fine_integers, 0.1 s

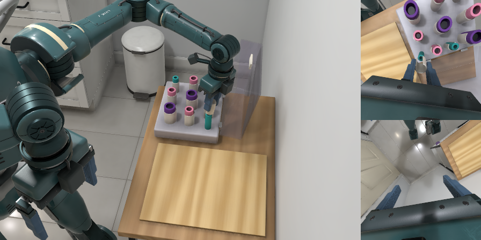R 404 -103 443, 0 0 -100, 0 100 0, 110. L 359 504 145, -12 -4 -99, 18 98 -6, 26. Base. Camera 765 -342 1040, -36 59 -72, 86 52 0
40380,-10345,44255,28,31407,8,11000,35867,50448,14519,-2778,-30104,823,2595,0,0,0

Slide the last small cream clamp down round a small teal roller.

40398,-10340,44245,36,31408,3,11000,35816,50533,13419,-2776,-30098,821,1610,-24,5,3
